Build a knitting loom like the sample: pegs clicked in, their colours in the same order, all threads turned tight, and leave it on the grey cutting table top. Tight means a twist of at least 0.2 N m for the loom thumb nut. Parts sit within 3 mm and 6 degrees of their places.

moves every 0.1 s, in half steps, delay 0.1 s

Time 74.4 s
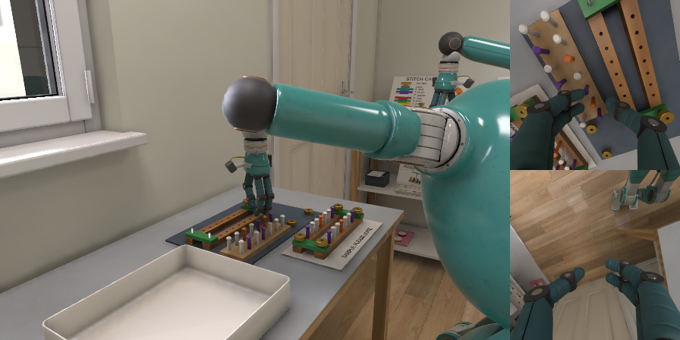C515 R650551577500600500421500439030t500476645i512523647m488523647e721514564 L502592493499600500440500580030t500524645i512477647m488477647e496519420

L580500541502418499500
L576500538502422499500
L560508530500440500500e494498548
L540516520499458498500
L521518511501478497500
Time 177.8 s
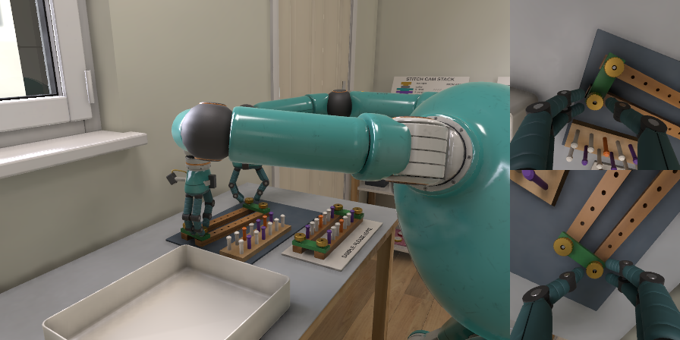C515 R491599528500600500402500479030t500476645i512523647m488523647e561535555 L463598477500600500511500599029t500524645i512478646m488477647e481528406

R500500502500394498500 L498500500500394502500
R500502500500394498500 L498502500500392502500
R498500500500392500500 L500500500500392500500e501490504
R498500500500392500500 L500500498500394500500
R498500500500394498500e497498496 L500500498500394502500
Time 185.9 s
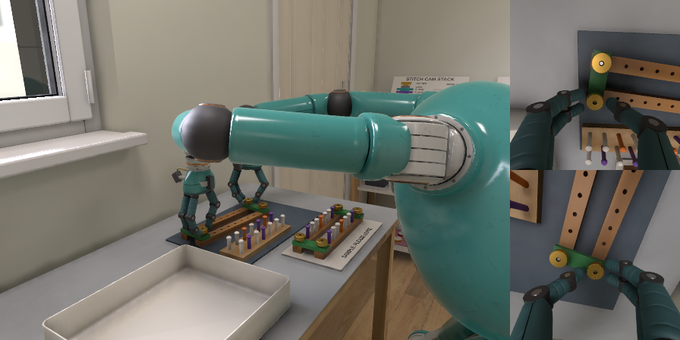C515 R491599528500600500401500510029t500476645i512523647m488523647e561536555 L464599477500600500540500592030t500524645i512477647m488477647e481528406

R500500502500394498500e502496500 L498500500502392502500
R500500500500392498500 L498500500500392500500
R498500500500392500500 L498500500500394500500
R500502502500394500500 L500500500500394500500e501490504
R498500502500394500500 L500500500500394502500
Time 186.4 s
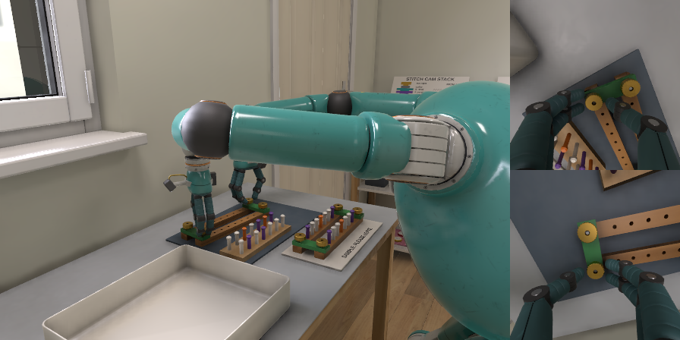C515 R491599528500600500439500421029t500476645i512523647m488523647e561537555 L463599477500600500443500582030t500524645i512477647m488477647e481527406

R498500500500394498500e497498496 L500500498500394502500
R498500498500392498500 L498500498500394500500
R498500498500392500500 L498500498500392500500
R500502500500394500500e500500500 L500502500500394502500
R500502500500394500500 L502502500500394502500
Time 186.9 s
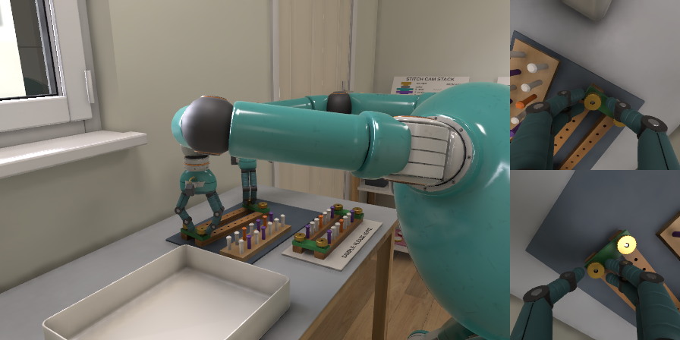C515 R490599528500600500535500406029t500476645i512523647m488523647e561537555 L463599477500600500400500495030t500524645i512477647m488477647e481526406

R498500500500392500500 L502500498502392500500e502492498
R500502500500392498500 L500502498502392500500
R500500498500392498500 L500502498500394502500
R500502498500394500500e500498500 L502502500500394502500e501490504
R500502498500398500500 L500500500500396500500
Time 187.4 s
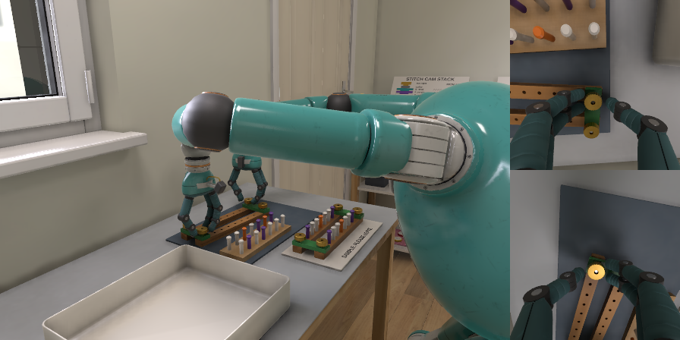C515 R490600528500600500598500481029t500476645i512523647m488523647e560538554 L463599477499600500452500412030t500524645i512477647m488477647e481524406

R500500500500420500500 L500500500500420500500
R500500500500446500500 L500500500500448500500
R500500500500472500500 L502500500500472500500
R500500500500490500500
L500500498500498500500
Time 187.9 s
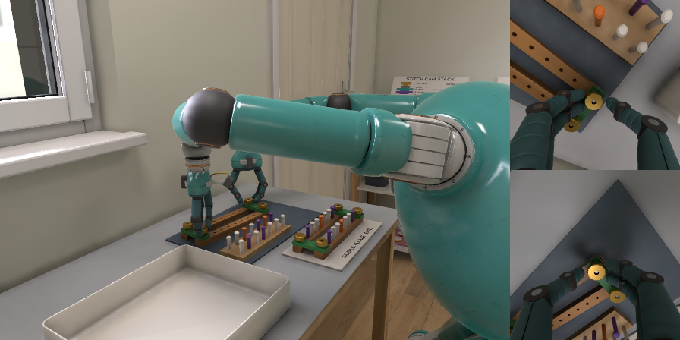C515 R490600528500600500597500526029t500476645i512523647m488523647e561538554 L464599477500600500495500400030t500524645i512477647m488477647e482523407

R500500500500498500500
hold
L500500500500500500500
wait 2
Rt500504500i500495500m500495500 L500500502t500496500i500505500m500505500
R500498500 L502498502500498500500
Rt500504500i500495500m500495500 Lt500496500i500505500m500505500
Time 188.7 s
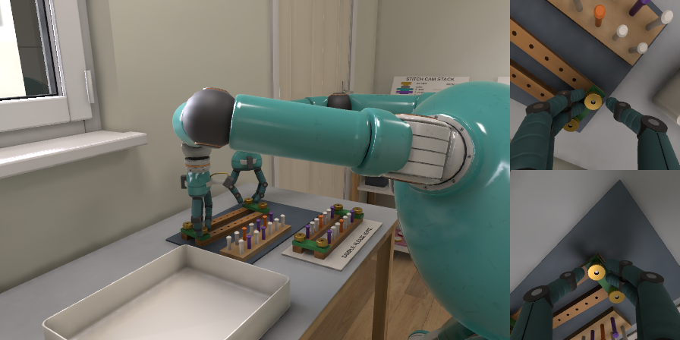C515 R490600528500600500596500527026t500478645i512521647m488521647e561538554 L464599477500600500495500400026t500522645i512479647m488479647e482523407

R500498500500498500500t500504500i500495500m500495500 Lt500496500i500505500m500505500
Rt500504500m500495500 Lt500496500i500505500m500504500
R498500500500500500500t500501500i500499500m500499500 Lt500501500i500501499m500501499
R498500500500510500500t500510496i500491497m500491497 L500500500500510500500t500490496i500509496m500508496
R500500500500526500500t500520491i500484493m500484493 L500500500500526500500t500480491i500516493m500516493
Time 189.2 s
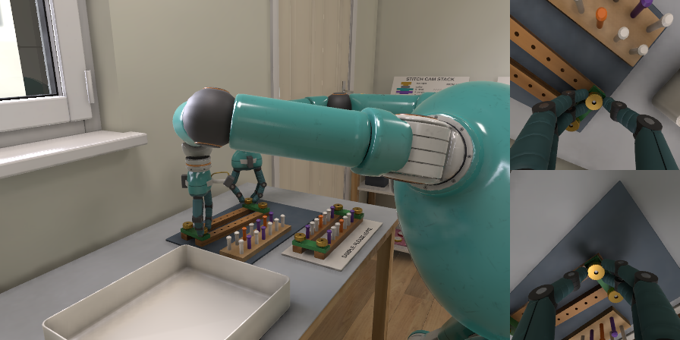C515 R490599528500600500596500527020t500481646i512517647m488518647e560538554 L464599477500600500495500400020t500520645i512483647m488483647e482523407

R500500500500560500500t500521490i500483492m500482492e500494500 L500500500500560500500t500475488i500519492m500519492
R500500500500590500500t500518492i500485494m500484494 L498500500500590500500t500475488i500519492m500519492
R500498502500604502500t500513495i500490497m500488496 L498500500500602498500i500519492e498502500
R500498502500606502500 L498500500500606498500m500517493
R500500502500606500500t500515494i500488496m500487495 L500500502500606500500t500477488
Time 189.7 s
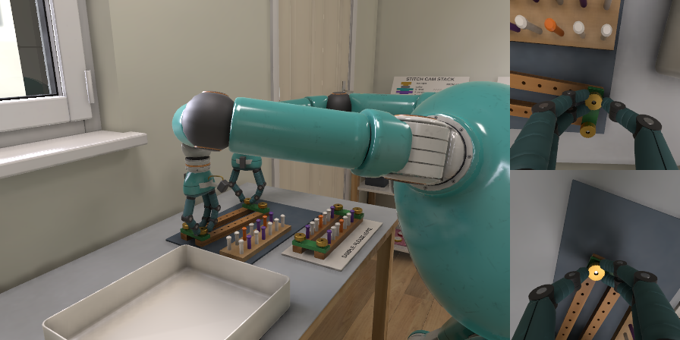C515 R490599528500600500590500456016t500483645i512515646m488516647e561537555 L463599477500600500431500428015t500517644i512484646m488486645e481524406

R502502502500606500500t500517493i500487495m500485494 L500500502500606500500t500478489
R502500502500606500500t500519492i500486495m500484494e498496502 L500500502500606500500
R502500500500606500500t500518492 L500500500498606500500e498500502
R502500500502606500500 L500498500498606500500
R500500500502608500500 L500500502500606498500
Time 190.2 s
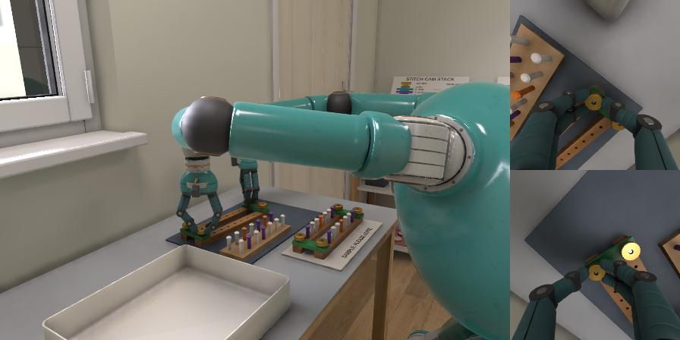C515 R490599528500600500511500401015t500483645i512515646m488516647e561537555 L463599477500600500402500520015t500517644i512484646m488485645e481526406

R500500500500606502500t500517493i500487495m500485494e502494502 L500500502500606498500
R502500500500606502500 L500500502500606500500
R502500500500606500500 L500500500500606500500
R502500500500606500500 L502500500500606500500
R500500500500606502500e498498500 L502500500500606500500
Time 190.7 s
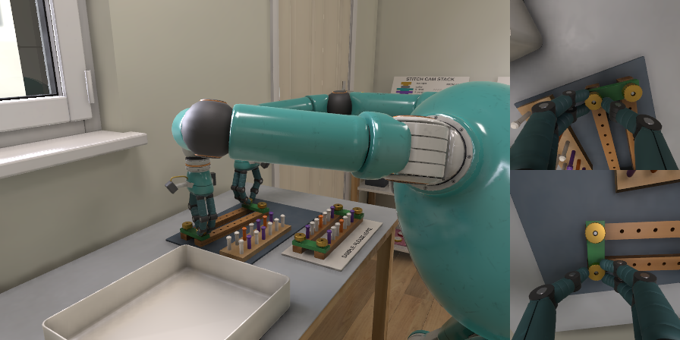C515 R491599528500600500422500438016t500483645i512515646m488516647e561537555 L463599478500600500465500594015t500517644i512484646m488485646e481528406

R500500500500606502500 L502500500500604498500
R500500500500606500500t500513494i500490496m500488495e500494498 L502500500500604498500i500518493m500516494e498498498
R502500500500606500500t500512496i500491497m500489496 L500500500500606500500
R502500500502606500500t500513495i500490497m500488496 L500500498500606500500
R500500500500606500500t500512496i500492497m500490497 L502500498498606500500
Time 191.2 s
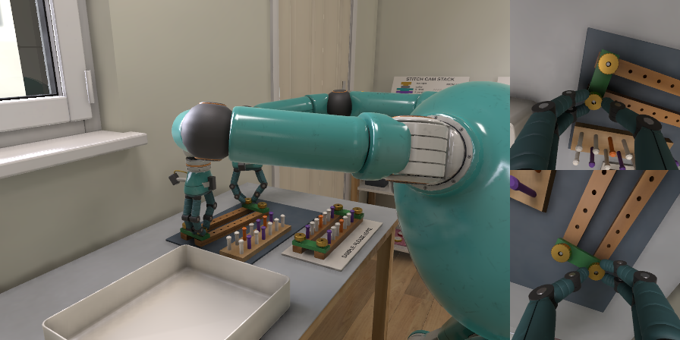C515 R491599528500600500405500533016t500483645i512515647m488516647e561536555 L464599478500600500560500580015t500517644i512484646m488485646e481529406

R498500498500606500500t500514495i500490496m500489496e497494496 L500500498500606500500
R500500500500606502500t500512496i500492497m500490497 L500500498500606498500t500479490
R500500500500606502500t500513495i500491497m500489496 L500500498500604498500e500498500
R498500500500606500500t500514494i500490496m500488495 L500500498500604500500
R498500500500606500500t500513495i500491497m500489496e495496495 L500500498500606500500
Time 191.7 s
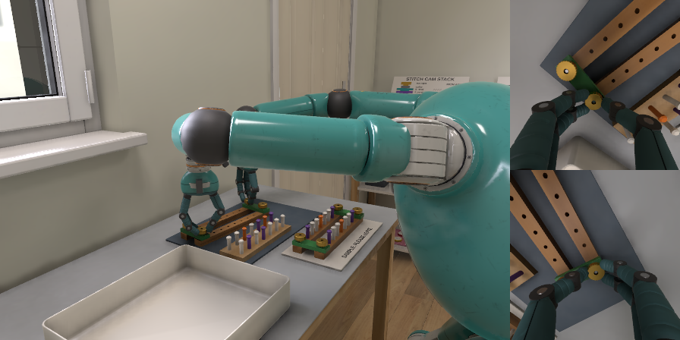C515 R490600528500600500478500597016t500482645i512515646m488516647e561536555 L464599477500600500600500493015t500517644i512484646m488485646e481530405

R498500500500606500500t500514494 L500500500498606498500
R498500500500606502500t500515494i500489496m500487495 L500500500498606498500
R500500500502600502500e498496498 L500500500500600498500
R500500500500578500500 L500500500500578498500t500482492i500516494m500513495
R500500498500552500500 L500500500500552500500t500483492i500515494
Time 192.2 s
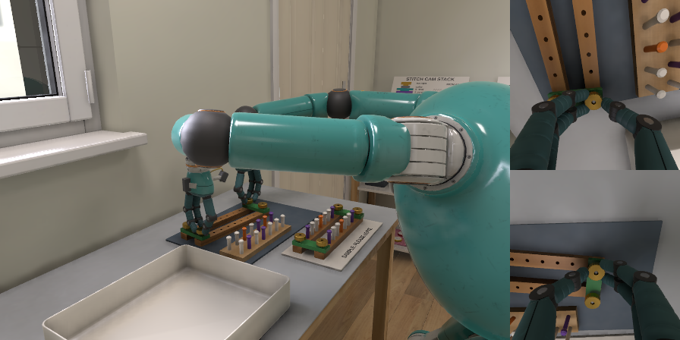C515 R490600528500600501567500574016t500483645i512515646m488516647e560535554 L464599477500600500551500414015t500517644i512484646m488485646e481531405

R500500498500528500500 L500500500500528500500t500486494i500513495m500510496
hold
Rt500510496i500493498m500491497
Lt500485494m500511496
Rt500508497i500494498m500493498 Lt500489496i500510497m500508498
Rt500503499i500498499m500497499 Lt500496499i500503499m500503499
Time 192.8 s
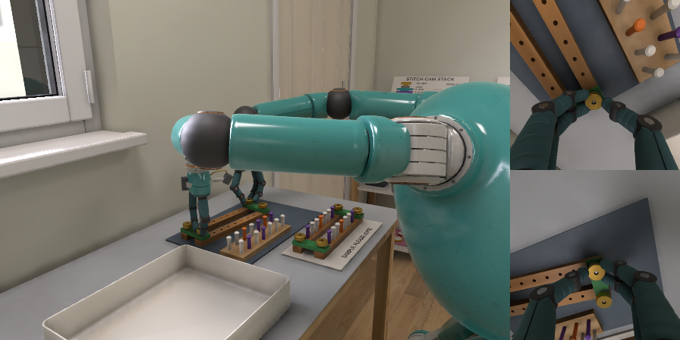C515 R490600528500600500579500561018t500482645i512516647m488518647e560535554 L464599477500600500535500406017t500518645i512483646m488485646e481532405

Rt500499500i500500499m500501500 Lt500501500i500499500m500499500
R500498500t500498500i500501500m500502500 L500500500500498500500t500502500i500498500m500498500
R500498500500492500500t500497500i500503500m500503500 L500498500500490500500t500503500i500497500m500497500
R500498500500454500500t500496500i500504500m500503500e500496500 L500498500500456500500t500503500i500497500m500496500
R500500500500416500500t500496500i500506499m500504499 L502498500500418500500i500497500
R500500500500400500500 L502500500500400502500t500501500i500497500m500496500e500492502
R502500500500396498500i500502500 L500500502500396502500t500501500
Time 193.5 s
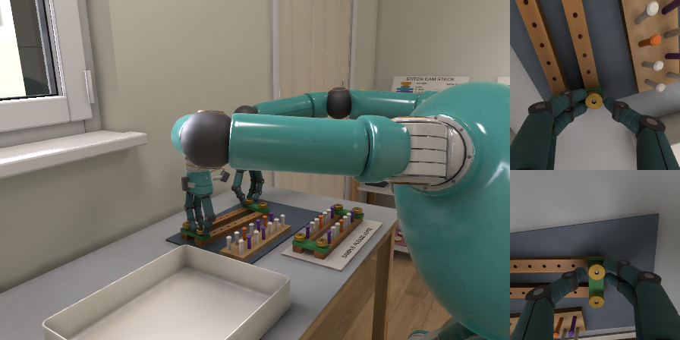C515 R490599528500600500546500589027t500477645i512522646m488522647e560535554 L464599477500600500571500430026t500522645i512479646m488480646e481531405

R502498502500398498500t500499500e500498500 L500498502500396500500t500501500
R502500502500398500500 L500498502500396500500i500499500
R500498500500396500500 L500500500500398502500t500501500m500499500
R502500500500396498500 L500500500500396502500e500494502
R502500500500396498500 L498500502502396502500
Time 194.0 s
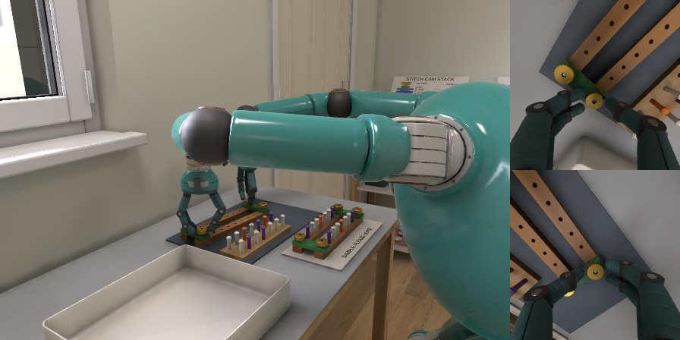C515 R490599528500600500452500587030t500476645i512523647m488523646e561536555 L464599477500600500598500520029t500523645i512477647m488477646e481530406

R500500502500396500500e500498502 L498500502502396502500
R500502502500396500500 L500502500500396500500
R500500502500396498500 L498500500500396500500e501490504
R500500500500398498500 L498498500500398500500
R500500500498398498500 L500498500500398502500
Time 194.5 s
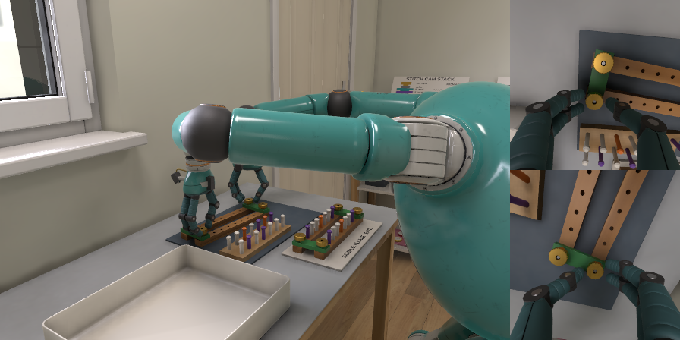C515 R491599528500600500400500508030t500476645i512523647m488523646e561536555 L463599477500600500537500593029t500524645i512477647m488477646e481528406

R500500502500396498500e500500500 L500500500500396502500
R500500502500396500500 L498500500500396500500
R498500500500396500500 L498502500500396500500
R498502500500396500500e502500500 L498502500500396502500e498490502
R498502500500396498500 L500502498500396502500
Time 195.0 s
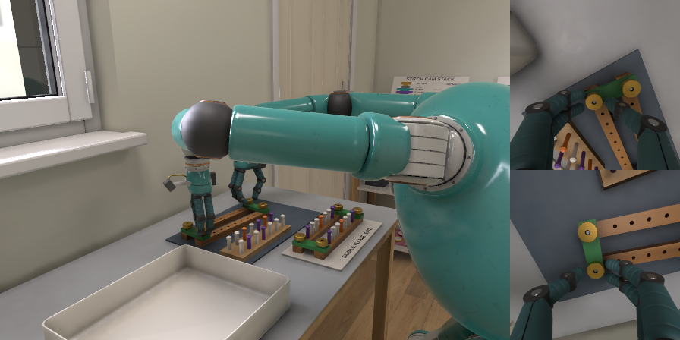C515 R491599528500600500439500421030t500476645i512523647m488523646e561537555 L463599478500600500442500582030t500524645i512477647m488477646e481527406

R498500502500398498500 L500500498500398500500
R500502500500396500500 L500502498500396500500
R500500500500396500500e498498500 L500502500500396500500e500492500
R500502500500396498500 L500502500500396502500
R498500500500400498500 L500500498500400502500
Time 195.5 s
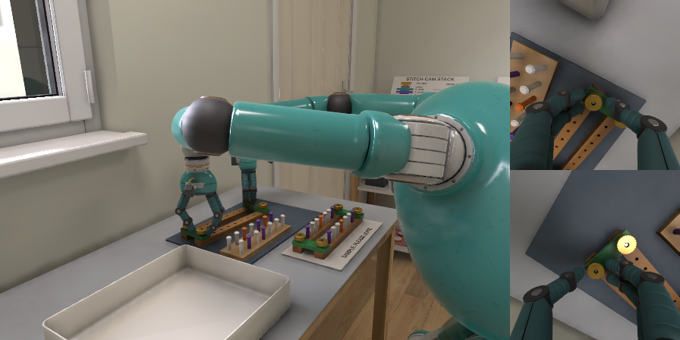C515 R490600529500600500531500405030t500476645i512523647m488523646e561537555 L463599477500600500400500497030t500524645i512477647m488477646e481526407

R498500498500422500500 L500500498500422500500
R500502498500448500500e498496498 L500500500500450500500
R500502500500474500500 L500500500500474500500
R500498502500492500500 L500500500500490500500
R500498500500498500500
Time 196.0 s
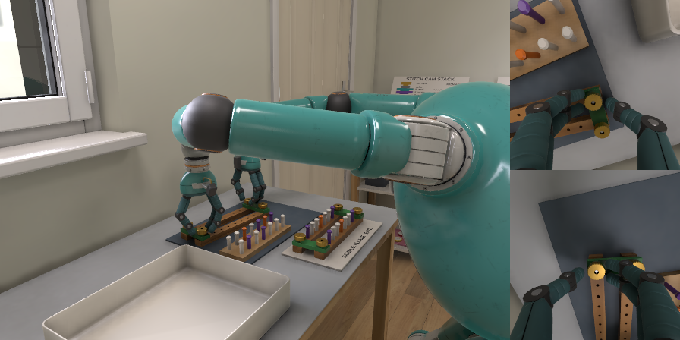C515 R490600528500600500575500434030t500476645i512523647m488523646e560537555 L463599477500600500415500447030t500524645i512477647m488477646e481525407

R500500500500498500500 L500500500500498500500
hold
hold
hold
Rt500505500i500495500m500492500 Lt500493500i500505500m500505500
R500498500m500490500 L502500500t500491500
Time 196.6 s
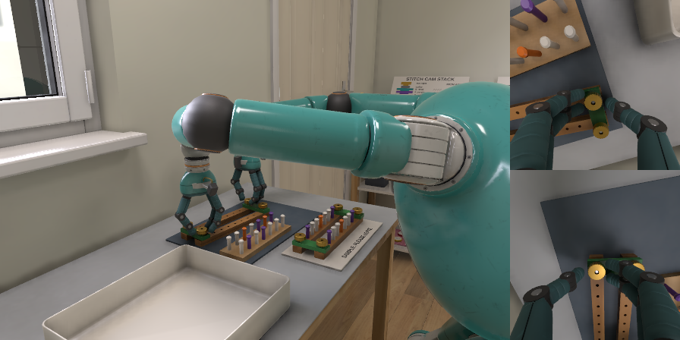C515 R490600528500600500576500435028t500477645i512522647m488522646e560537555 L463599477500600500416500446028t500522645i512478647m488478646e481525407

R502498500500498500500i500495500m500496500 Lt500496500i500505500
Rt500505500i500495500m500501500 Lt500501500i500505500m500505500
Rt500500501i500495500m500502500 L500498500500498500500t500499500i500501500m500501500
Rt500506498i500496499m500494499 L500500500500500500500t500487495i500508497m500508497
R500500500500508500500t500517492i500488495m500485495 L498500500500508500500t500477490i500516493m500516493
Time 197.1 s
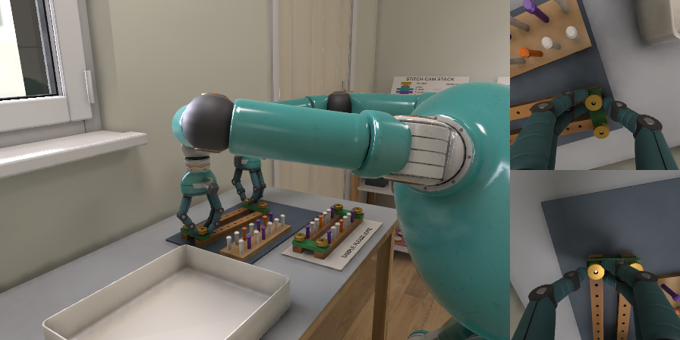C515 R490599528500600500577500436020t500481646i512517647m488518647e561537555 L463599477500600500416500446018t500518645i512482647m488482647e481525407

R500502500500522500500t500520491i500486494m500483494 L498500500500520500500t500472485i500522490m500522490
R500500500500548500500t500518492m500486495 L500498500500548500500t500474487i500521491m500521491
R500500500500574502500 L502498500500574500500e500498498
R500500500500586502500 L500500502500584500500t500475487i500519492
R500500502500586500500 L500500502500584500500
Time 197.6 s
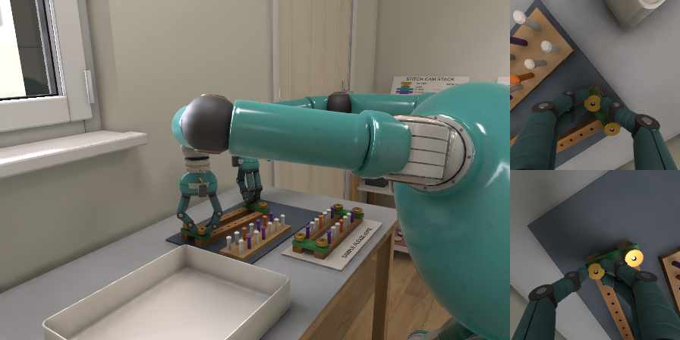C515 R490600529500600500535500406016t500483645i512516646m488515646e561537555 L463599477500600500400500493015t500515644i512484646m488483646e481526406

R500500500500586500500e502494500 L500500502500584498500t500476488
R502500500500586502500t500517493 L500498500500584498500i500518493m500520492
R502500500500588502500 L500498500500586500500
R500500500500588500500 L502500500500586500500t500477488
R500500500500588500500e498496498 L500500502500586500500
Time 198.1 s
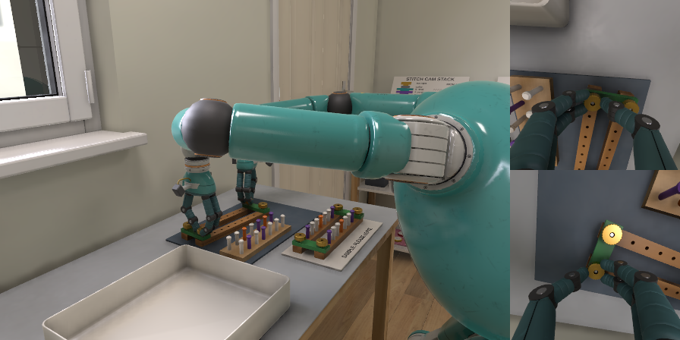C515 R491600529500600500455500411016t500483645i512516646m488515646e561537555 L463599477500600500426500567015t500515644i512484646m488483646e481527406

R502500498500588500500 L500500500500586500500e500498500
R502500498500586500500 L502498500500584500500
R500500500500586500500 L502500500500584500500
R500500500500586500500 L500500500500584500500
R500500500502588502500e500494500 L500498500498586500500
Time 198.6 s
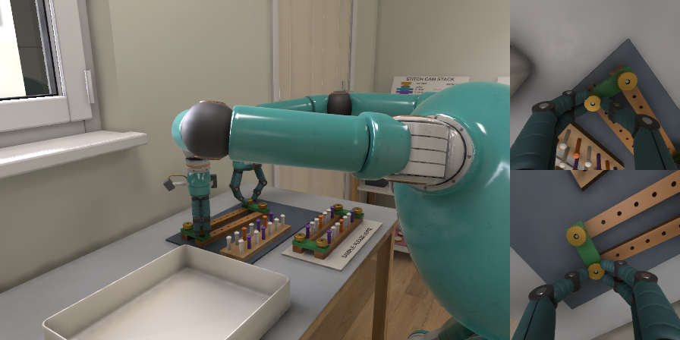C515 R491600528500600500404500473016t500483645i512516646m488515646e561537555 L464599477500600500498500600015t500515644i512484646m488483646e481528406

R500500500502586502500 L500500500498586498500
R500500500500582500500 L502500500500584498500
R500500500500566500500t500520492i500485494m500485495 L502500500500584500500e500498500
R500500500500544500500t500522490i500483493m500484494 L502500498500582500500
R500500500500522500500t500523489i500482492m500483493 L500500498500564498500
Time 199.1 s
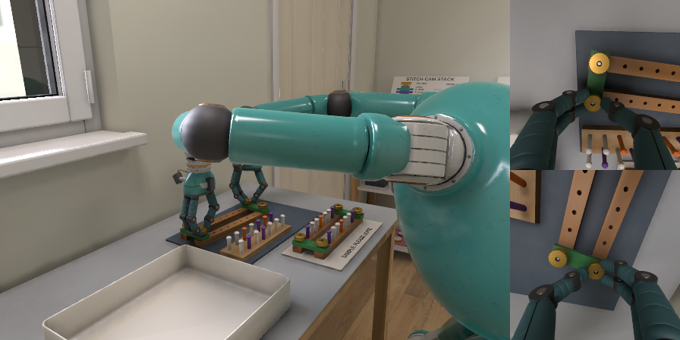C515 R491600528500600500407500537015t500483645i512515646m488515646e561536555 L464600478500600500570500571015t500515644i512484646m488483646e481529406

R500500500500508500500 L500500498500542498500
Rt500522490i500483493 L500500500500522500500
hold
L500498500500502500500
hold
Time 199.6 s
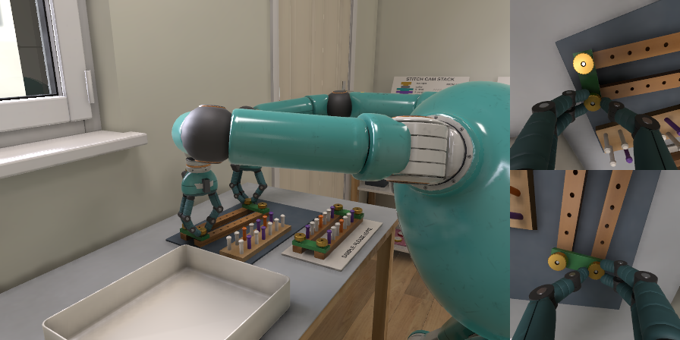C515 R491600528500600500408500540015t500483645i512515646m488515646e561536555 L464599478500600500583500556015t500515644i512484646m488483646e481529406

hold
R500500500500518500500t500521490i500484493m500484493 L502500500500518500500
R500500500500534500500 L502500500500534500500
R500500500500538500500e500494500 L502498498500538500500
R500500500500538500500 L502500498500536500500
R500500502500530500500 L500500498500530500500
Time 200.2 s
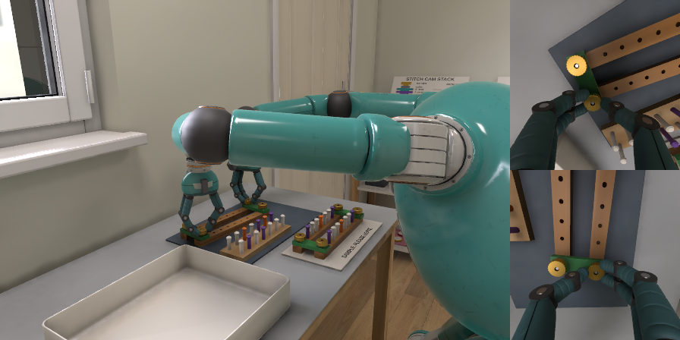C515 R491600527500600500420500560015t500483645i512514645m488516646e561536555 L464600478500600500593500536015t500515644i512484646m488483646e481530406

R500500502500520500500t500522490i500487495m500481493 L500500498500520500500
R500500502500510500500 L500500498500510498500
R500500502500504500500 Lt500478489m500517493
L500500500500502500500
hold
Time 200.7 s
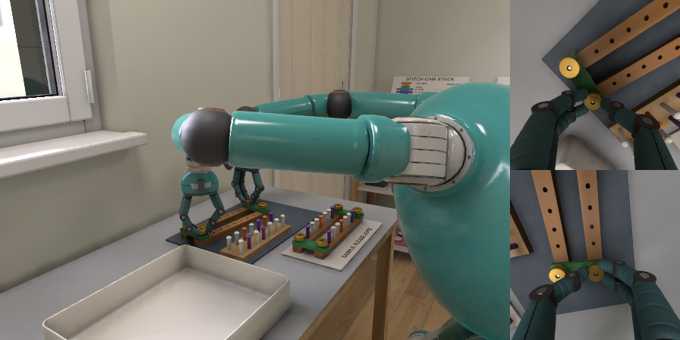C515 R491600527500600500428500569015t500483645i512513645m488516647e561536555 L464600477500600500597500524015t500515644i512483646m488484646e481530405

hold
R500500502500518500500t500521490i500489495m500482492 L500500500500516500500
R500500500500532500500 L502500500500532500500t500478490i500519492m500516493e500494502
R500500500500530500500 L502500500498530500500
R500500500500520500500 L502500502500520500500t500479490m500514494
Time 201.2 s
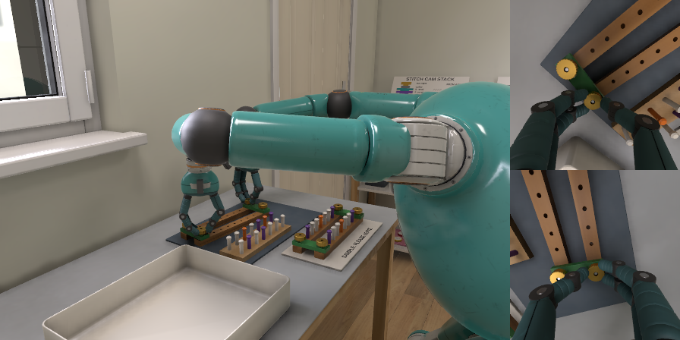C515 R491600528500600500439500579015t500483645i512512645m488517646e561536555 L464599477500600500600500509014t500515644i512482647m488485646e481529406

R500500500500510500500t500522490i500489496m500480492 L500500502500510498500i500521491
hold
Rt500523489m500478491 L502500500500502500500
R500500500500502500500 L502500500
hold
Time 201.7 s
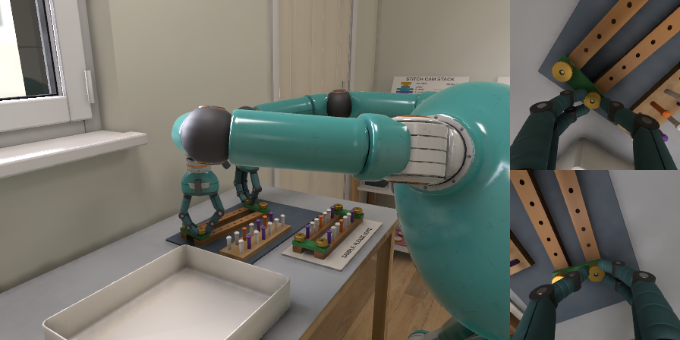C515 R491600528500600500444500583015t500483645i512512645m488517646e561536555 L464600477500600500600500503014t500515644i512481647m488485646e481530405

hold
Rt500511495i500495498m500489496 Lt500489495i500512496m500507497
Rt500499500i500499500m500499500 Lt500500501i500501500m500501500
Rt500499500i500502500m500501500 L500500500500500500500t500502500i500499500m500499500
R500496500500500500500t500498500i500503500m500502500 L500496500t500503500i500498500m500497500
R500480500t500497500i500504500m500503500 L500476502t500503499i500497500m500496500
R502458502t500496500i500508500m500504500 L500454502t500505500i500496500m500495500
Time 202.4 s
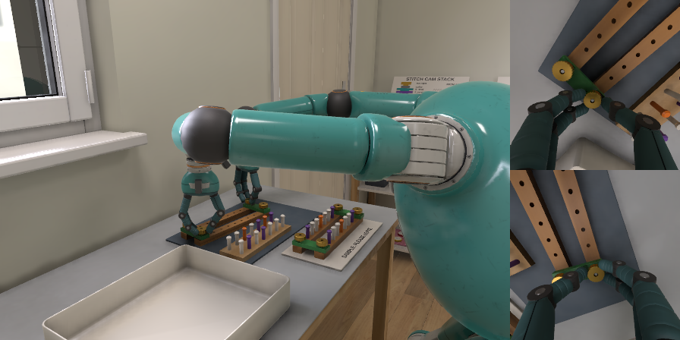C515 R491599528501600500444500583020t500480645i512515646m488520647e561535554 L464599477500600500600500503020t500518645i512478647m488483646e481529405

R517442505498494500500 L500448500t500505500i500498499m500495500
R537438513500486500500i500506501 L500454498t500504501i500500499
R560446525500478500500e549466551 L500474500i500501500
R580458531500470500500e566466562 L500492500
R589464535500468498500 Lt500501500
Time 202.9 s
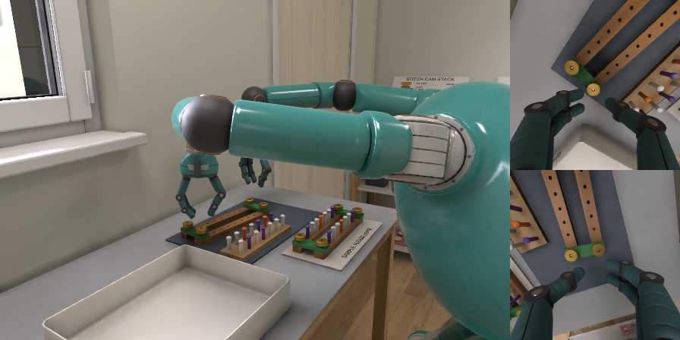C515 R501584532499600500434499575029t500477645i512522646m488523647e571526565 L464588477500600500600500503029t500523645i512476646m488477646e481525405

R591464535500468498500 Lm500500501
R590466533500468498500
R590466533500466498500
R591464535500466498500
R591464535499468496500
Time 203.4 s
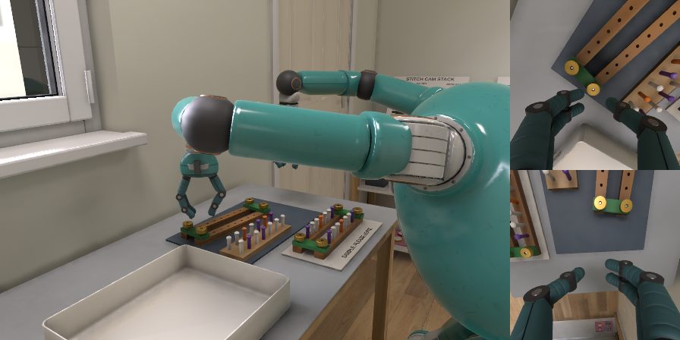C515 R525574541499600501414499551029t500476645i512523647m488523647e594521579 L464588477500600500600500503030t500524645i512477647m488477647e481525405

R591464535497468496500
R588466533498468498500e592478520
R588466533500468498500
R590464533500468498500
R591464535500468498500
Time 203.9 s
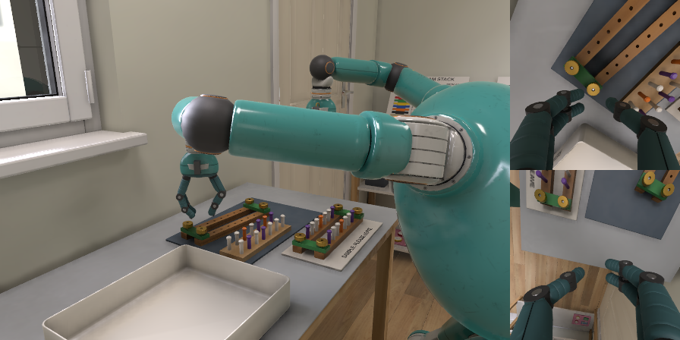C515 R550564551499600500402499522029t500476645i512523647m488523647e620517584 L464588477500600500600500503030t500524645i512477647m488477647e481525405

R589464535500468498500
R588464533500466498500
R588464533500466498500
R586466534500470498500
R582468530500472498500
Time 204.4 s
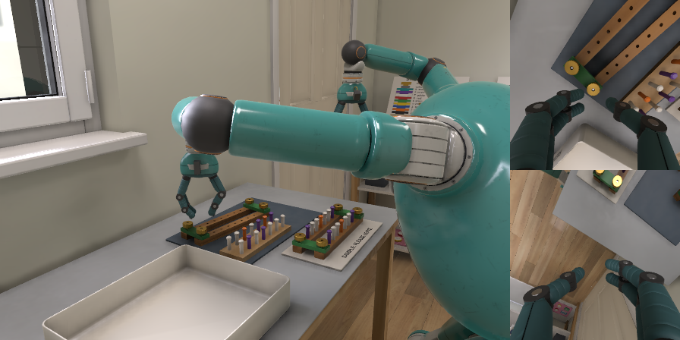C515 R575554560499600500400499491029t500476645i512523647m488523647e648514581 L464588477500600500600500503030t500524645i512477647m488477647e481525405

R564474524500476498500
R542482516500484498500
R520492508500492498500
R505498503
hold
